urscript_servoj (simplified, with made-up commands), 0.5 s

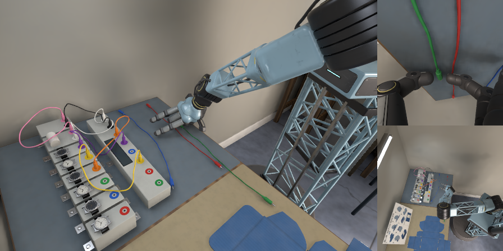R joints -49 83 -47 126 -40 -27 60, 578 -99 9, 28 -41 -87, 94 31 15, 23, tips 0 -24 157, 30 125 157, 0 22 160, -30 125 157. Torso joints 695. Base. Camera 756 662 612, -22 -76 -61, -97 21 9
servoj([-0.8505, 1.4418, -0.8217, 2.1963, -0.7012, -0.4790, 1.0461])
rq_move(216)
set_thumb([0.000, -0.024, 0.157])
set_index([0.030, 0.125, 0.157])
set_middle([0.000, 0.022, 0.160])
set_ring([-0.030, 0.125, 0.157])
set_torso([0.695])
set_base([0.000, 0.000, 0.0000])

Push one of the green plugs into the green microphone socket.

servoj([-0.8512, 1.4458, -0.8203, 2.1941, -0.6967, -0.4799, 1.0460])
rq_move(236)
set_thumb([0.000, -0.019, 0.157])
set_index([0.030, 0.124, 0.156])
set_middle([0.000, 0.015, 0.160])
set_ring([-0.030, 0.126, 0.156])
set_base([0.000, 0.000, 0.0005])
